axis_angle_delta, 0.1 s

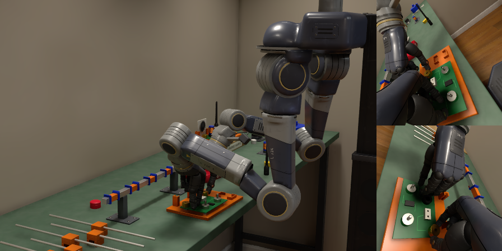R 375 25 38, 0 0 -100, 51 86 0, 8, tips 14 30 124, 15 62 125, 7 44 70, -10 42 62, -21 40 56. L 348 127 36, 1 -1 -100, -12 99 -1, 3, tips 15 -33 125, 16 -60 126, 6 -44 74, -10 -40 66, -21 -39 60. Base. Camera -312 1389 533, 47 -86 -19, -88 -48 1

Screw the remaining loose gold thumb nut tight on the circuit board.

right position: -0.1 0.2 0.0; rotation: 0.00 0.93 0.36 0.2; gripper: 1.5; thumb: -0.1 -0.5 0.0; index: 0.2 0.3 0.0; middle: 0.0 0.0 0.0; ring: 0.0 0.0 0.0; little: 0.0 0.0 0.0
left position: -0.1 0.2 -1.3; rotation: 0.55 0.84 0.04 0.6; gripper: 1.1; thumb: -0.1 0.5 0.1; index: -0.1 -0.5 0.1; middle: 0.0 0.0 0.0; ring: 0.0 0.0 0.0; little: 0.0 0.0 -0.1
base: 0.0 0.0 0.0
